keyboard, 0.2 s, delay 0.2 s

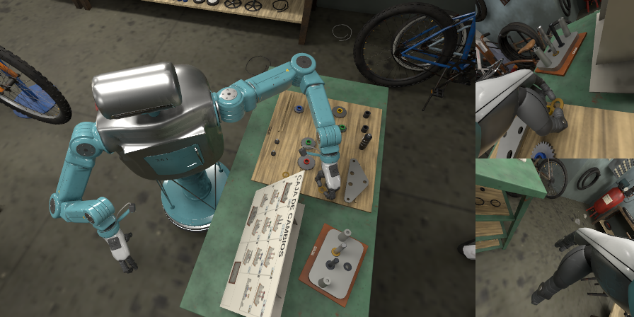R -435 1009 209, -3 100 9, 26 10 -96, 96, tips 15 -12 123, 21 106 124, 4 106 125. L 258 980 413, -14 99 -5, -41 -1 91, 11, tips 18 -28 107, 18 -64 108, 7 -44 65. Base. Camera 1026, -5 87 49, 100 6 0

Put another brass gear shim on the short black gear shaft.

L> d27 r17 s31 q4 x11
